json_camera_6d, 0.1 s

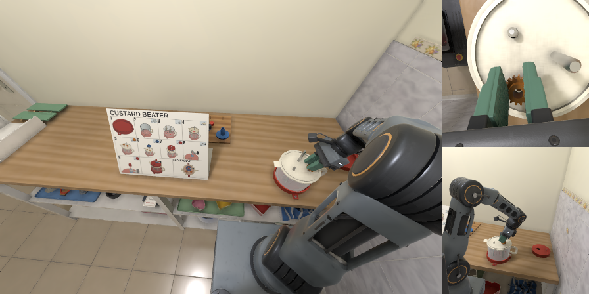R 344 66 570, -44 57 69, 3 -76 65, 18. Base. Camera 627, 0 -65 -76
{"arm": {"position": [0.344, 0.066, 0.570], "rotation": [-0.900, -0.300, -0.317, 0.027, -0.763, 0.646], "gripper": 0.018}, "base": [0.000, 0.000, 0.000]}

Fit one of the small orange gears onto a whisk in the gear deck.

{"arm": {"position": [0.344, 0.070, 0.574], "rotation": [-0.900, -0.299, -0.317, 0.026, -0.763, 0.646], "gripper": 0.000}, "base": [0.000, 0.000, 0.000]}
